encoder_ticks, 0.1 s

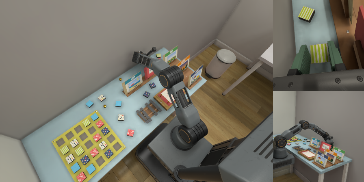R joints 12 50 72 -56 64 -70, 608 -258 63, -4 -76 -65, -100 6 0, 38. Torso joints 392. Base. Camera 143 387 920, 34 -37 -86, -68 -73 5
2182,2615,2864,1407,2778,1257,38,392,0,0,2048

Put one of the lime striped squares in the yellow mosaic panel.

2176,2557,2869,1427,2808,1209,33,392,0,0,2048
